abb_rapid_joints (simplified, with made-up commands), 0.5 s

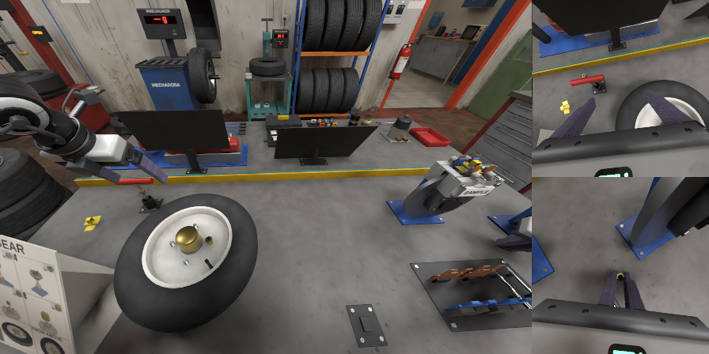R joints 84 78 -123 51 -67 35 7, 419 -773 818, 33 -26 -91, -63 -78 0, 16. L joints 109 72 -101 116 -99 76 45, 499 340 1041, 42 0 -91, 0 -100 0, 118. Torso joints 391. Base. Head 0 43. Camera 153 0 1366, 73 0 -68, 0 -100 0
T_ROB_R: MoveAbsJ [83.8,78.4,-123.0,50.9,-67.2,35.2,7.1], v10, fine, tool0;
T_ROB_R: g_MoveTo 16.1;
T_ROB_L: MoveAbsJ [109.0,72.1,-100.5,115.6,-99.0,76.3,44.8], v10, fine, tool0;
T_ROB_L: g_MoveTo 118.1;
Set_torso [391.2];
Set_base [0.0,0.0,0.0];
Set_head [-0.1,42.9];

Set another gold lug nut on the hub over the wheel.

T_ROB_R: MoveAbsJ [99.2,93.3,-117.1,74.0,-94.3,49.0,21.1], v200, fine, tool0;
T_ROB_R: g_MoveTo 0.1;
